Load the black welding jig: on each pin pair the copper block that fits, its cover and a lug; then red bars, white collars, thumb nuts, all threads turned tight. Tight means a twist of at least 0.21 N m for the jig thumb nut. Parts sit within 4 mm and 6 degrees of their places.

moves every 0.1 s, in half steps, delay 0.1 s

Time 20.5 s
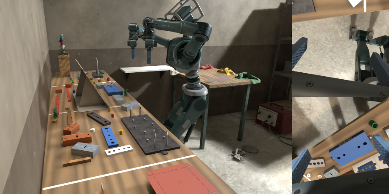C517 R478552675501600500500500400110e498510746 L503546575500600500500500600110e572502546

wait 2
L500504496502498501500
L501508491503496499500
L501516487504494500500
L504522483506492502500
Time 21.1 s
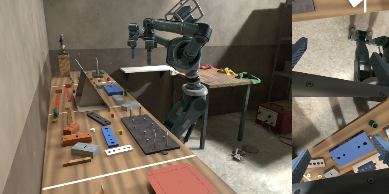C517 R478552675501600500500500400110e498510746 L503547574500600502498498600110e572504546

L502528482511492502500
L499536483511492502500e507550481
L496544488512494500500e501560479
L493550496512496500500e494566480
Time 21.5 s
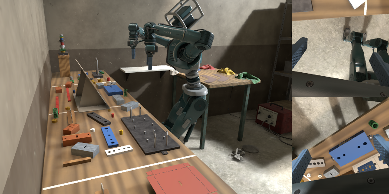C517 R478552675501600500500500400110e498510746 L503554570498600509493491599110e574512542

L489552502513496499500e486570481
L483554513513500499500e476570485
L477556525511504498500e463572488
L470554536508508498500e450566492
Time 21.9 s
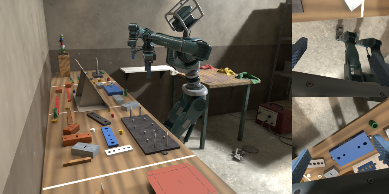C517 R478552675501600500500500400110e498510746 L500567573499598519492481598110e569530538

L467548545504512498500e442560498
L466542550500514500500e435552501
Re500498500 L465536556497516501500e432536509
L463530557494518501500e429522511
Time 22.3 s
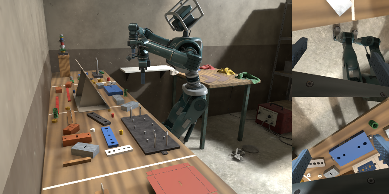C517 R478552675501600500500500400110e498510746 L493576583502598520501480598110e557541538

L463522557489520502500e427512515
L467516552486520503500e429504519
L472510544486518503500e439492518
L476506537488516504500e448488519
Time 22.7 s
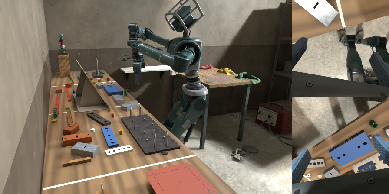C517 R477552675501600500500500400110e498510746 L486580593503599512514487598110e545542541

L480502532488512504500e456490517
L484500525488510504500e460488517
L486500517488508504500e471486512
L490500512493506503500e480488509
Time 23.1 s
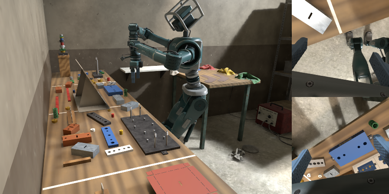C517 R478552675501600500500500400110e498510746 L482580599501600503522497597110e535540545

L496500507496504502500
L499500502
hold
hold
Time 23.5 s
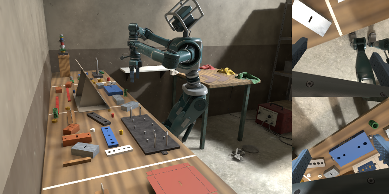C517 R478552675501600500500500400110e498510746 L481580600499600500525500597110e532539546

hold
B503499497
B510497487
B519494474
B529491461
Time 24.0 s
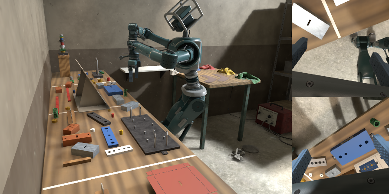C517 R476552678500600500498500400110e497510747 L478580603499600501527500596110e529539547

B538488450
B546485440
B552482432
B556480426
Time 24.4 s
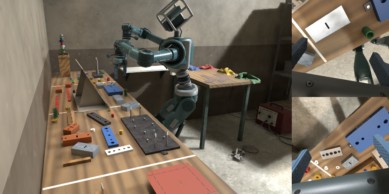C517 R461552699501600500483500401110e494510763 L452580625499600501541500591110e498539560

B558479422
B559479420
B558479421
B556480424
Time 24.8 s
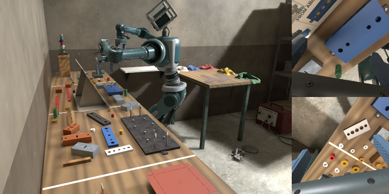C517 R445552740501600500458500409110e493510796 L417580671500600500563500578110e441539601

B552482430
B546484437
B539487447
B532490458
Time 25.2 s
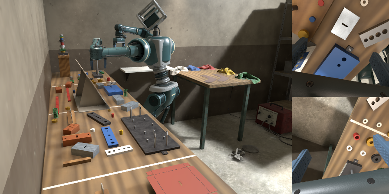C517 R440552769501600499444500417110e497510814 L401580705500600500575500566110e416539628

B523493470
B513496483
hold
hold
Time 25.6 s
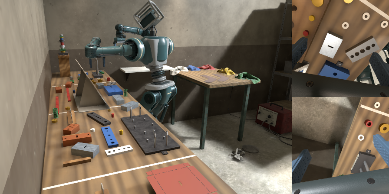C517 R440552783501600499437500422110e500510825 L396580722500600500580500560110e402539647

hold
hold
hold
hold
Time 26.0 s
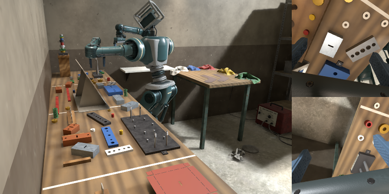C517 R440552782501600500438500422110e500510824 L396580721500600501580500560110e402539647

hold
R500500500500500500460 L478486498500504500460
R500500500500500500460 L453474496500510500460
R500500500500500500460 L423478494500516500460
R500500500500500500460 L404492491500522500460
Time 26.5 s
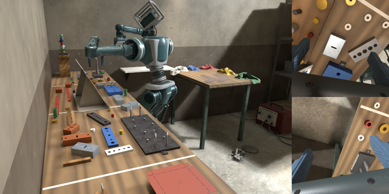C517 R440552782501600500438500422095e500510824 L392578721500600501582500557098e402538647

R500500500500500500468 L392504491500524500465
L388512490500526500500
L388522490500526500500
L388528490499524502500
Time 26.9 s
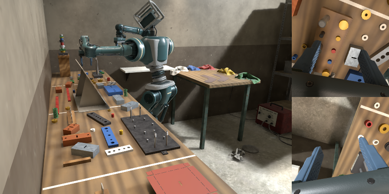C517 R440552782501600500438500422059e500510824 L371578719501600501590499543062e401538651

L389534491501524503500
L394542492501524503500
L398554492501522503500e486508560
L407566493499520502500e490512567
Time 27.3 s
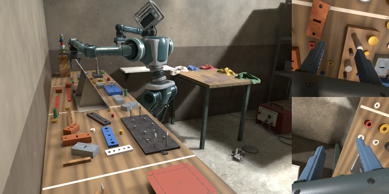C517 R440552782501600500438500422054e500510824 L346586716501600500597499525054e397540664

L434580496499514502500e491518558
L461590499501508503500
L481586500
L493568500
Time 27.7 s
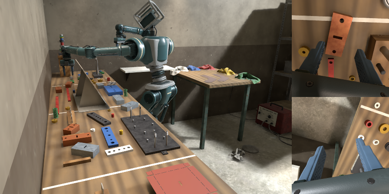C517 R440552782501600500438500422054e500510824 L334600715501600500599499516054e396544672

L499540502
hold
L500500500500500500500
hold
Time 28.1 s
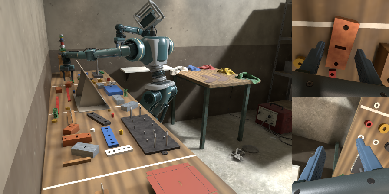C517 R440552782501600500438500422054e500510824 L333610714500600500599500516054e396548674

hold
L502520497
L503538492497500501500
L503542492
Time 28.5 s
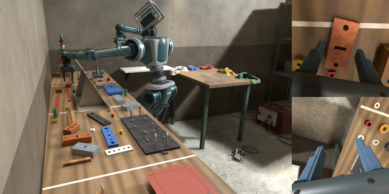C517 R440552782501600500438500422054e500510824 L334612714500600500599500516054e396548674

L500534500
L500526500
L500518500
L500508500
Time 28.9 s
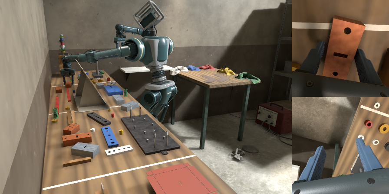C517 R440552782501600500438500422054e500510824 L334619713500600499599500516054e397552674

hold
hold
L500500500500500500460
L500500500500500500460
L500500500500500500460
